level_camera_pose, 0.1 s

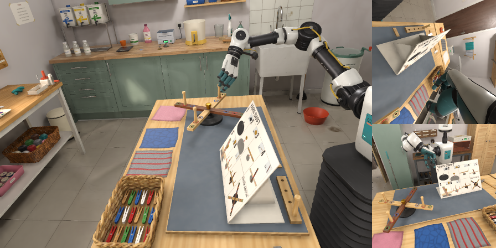R 117 444 1037, -57 81 9, 4 14 -99, 19, tips 15 23 124, 15 70 126, 7 43 74, -10 41 66, -22 39 59. Base. Camera 770, -5 51 86, 100 10 0
R529611509443581509504514401019t500500500i500500500m500500500r500500500l500500500 B500500500

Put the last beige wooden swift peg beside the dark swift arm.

R535607502443582504513514402018r500500499
